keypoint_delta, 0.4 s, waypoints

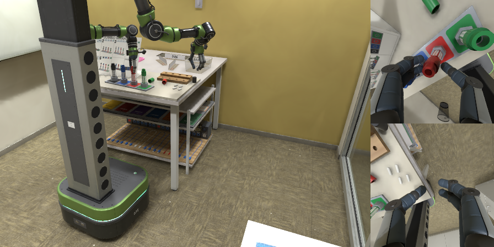R 78 500 1768, 0 100 0, 75 0 -67, 24, tips 0 -21 145, 12 20 147, -12 20 147. L -332 552 1889, -8 97 23, 31 25 -92, 34, tips 0 26 145, 12 -25 147, -12 -25 147. Base. Camera 1437, 1 45 89, 100 -2 0

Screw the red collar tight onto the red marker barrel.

R500500500504500497497500503t500500500i500500499m500500500 L520499523501502493424500421t500500500i500500500m500500500 B500500500
